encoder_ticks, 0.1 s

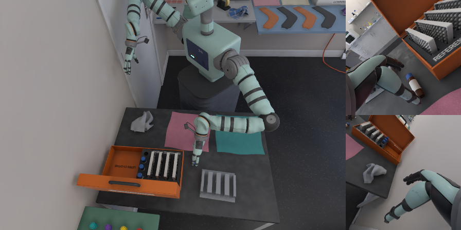R joints -34 135 54 123 113 -46 48, 430 -177 274, 0 0 -100, 86 50 0, 81, tips 13 -10 103, 18 89 104, 3 90 105. L joints 17 73 -24 126 61 -103 133, 432 386 52, 12 -8 -99, -65 -76 -1, 79, tips 12 7 104, 18 -85 105, 3 -85 106. Torso joints 243. Base. Camera 709 720 1010, -29 -52 -80, -82 57 -8
1662,3590,2661,3446,3331,1523,2597,81,13,-10,103,18,89,104,3,90,105,2237,2882,1774,3479,2744,882,3558,79,12,7,104,18,-85,105,3,-85,106,243,0,0,2048

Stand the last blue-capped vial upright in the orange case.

1662,3589,2661,3447,3330,1523,2598,81,13,-10,103,18,89,104,3,90,105,2189,2926,1814,3465,2732,1050,3418,58,12,-5,104,18,-74,105,3,-74,105,243,0,0,2048
